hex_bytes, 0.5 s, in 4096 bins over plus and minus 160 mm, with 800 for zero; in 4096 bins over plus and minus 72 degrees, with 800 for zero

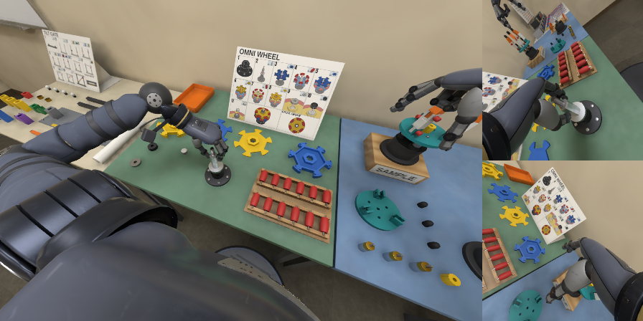R 376 228 259, 0 100 0, -20 0 98, 96, tips 15 -12 123, 24 105 124, 6 106 125, -10 40 66, -21 39 60. L -89 415 318, 9 100 -1, -98 9 17, 22, tips 15 -28 124, 23 -68 126, 6 -63 125, -10 -43 56, -22 -41 51. Base. Camera 1331, 0 81 58, 100 0 0

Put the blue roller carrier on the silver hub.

8008008008008008000008008008008008008008008008008008008008008008006CA7BF3947D480480E7B780088A80D81278D80080073D8018038188727F980A84D800800800
